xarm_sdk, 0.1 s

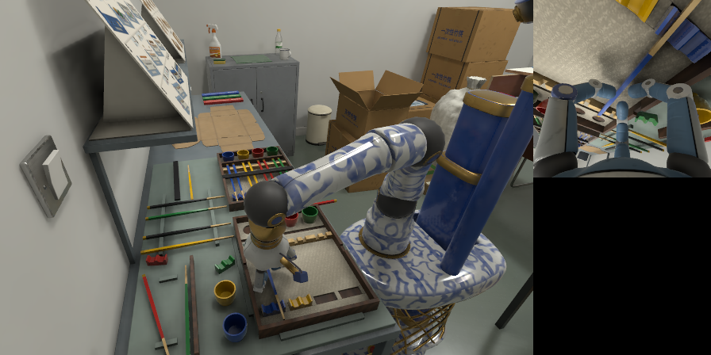R 496 146 37, -6 -27 -96, 100 -1 -6, 20, tips 0 -18 132, 16 9 133, -15 9 132. Base. Camera 606 573 569, -21 -81 -54, -97 26 0
arm.set_servo_cartesian([496.1, 145.8, 37.0, -176.4, 15.4, 90.3])
arm.set_gripper_position(119)
arm.move_thumb(0.0, -18.1, 132.0)
arm.move_index(15.7, 8.8, 132.8)
arm.move_middle(-15.2, 9.1, 132.1)
base.move(0.0, 0.0, 0.0)

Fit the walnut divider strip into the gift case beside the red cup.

arm.set_servo_cartesian([496.7, 145.8, 51.8, -176.3, 15.5, 90.3])
arm.set_gripper_position(120)
arm.move_thumb(0.0, -18.1, 133.0)
arm.move_index(15.8, 9.1, 132.8)
arm.move_middle(-14.8, 9.2, 132.1)
